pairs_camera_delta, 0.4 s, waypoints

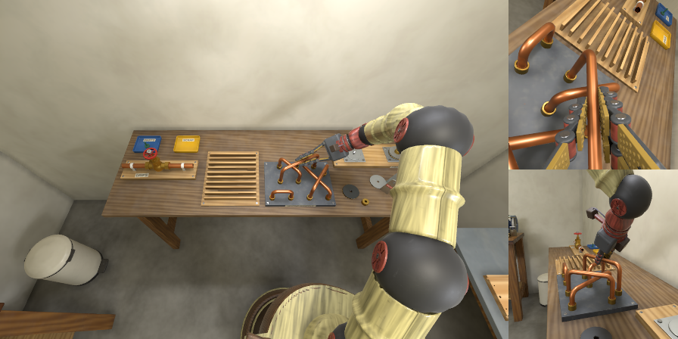R 202 -36 967, -75 33 57, -39 -92 1, 13. Camera 1775, 0 -55 -84

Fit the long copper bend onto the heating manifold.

position x=+1 y=+1 z=+3 rotation rx=+0.0 ry=+0.1 rz=+0.0 grip=+18
